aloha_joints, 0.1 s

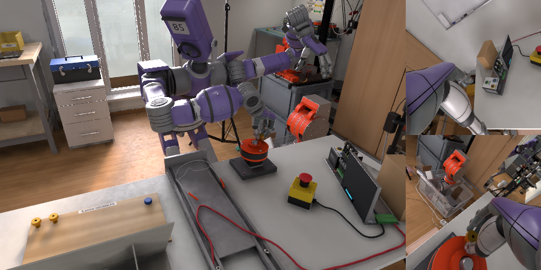R joints 126 16 -81 97 106 -65 -24, 429 122 133, 0 -1 -100, -23 97 -1, 20, tips 14 29 124, 24 63 126, 6 65 126, -10 40 66. L joints 154 82 -64 119 89 -115 51, 379 372 335, 0 0 -100, -94 -34 0, 96, tips 15 12 123, 21 -106 124, 4 -106 125, -13 -107 122. Torso joints 295. Base. Camera 1212 -469 688, -79 35 -50, 41 91 -1
[2.690, 1.431, -1.115, 2.080, 1.562, -2.009, 0.888, 1.00, 0.015, 0.012, 0.123, 0.021, -0.106, 0.124, 0.004, -0.106, 0.125, -0.013, -0.107, 0.122, 2.191, 0.280, -1.419, 1.695, 1.857, -1.134, -0.427, 0.21, 0.014, 0.029, 0.124, 0.024, 0.063, 0.126, 0.006, 0.065, 0.126, -0.010, 0.040, 0.066, 0.295, 0.000, 0.000, 0.000]

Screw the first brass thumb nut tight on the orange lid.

[2.693, 1.427, -1.112, 2.075, 1.562, -2.014, 0.887, 1.00, 0.015, 0.012, 0.123, 0.021, -0.106, 0.124, 0.004, -0.106, 0.125, -0.013, -0.107, 0.122, 2.320, 0.342, -1.547, 1.892, 1.585, -0.964, 0.221, 0.04, 0.017, 0.043, 0.121, 0.022, 0.055, 0.123, 0.006, 0.058, 0.123, -0.010, 0.040, 0.063, 0.294, 0.000, 0.000, 0.000]
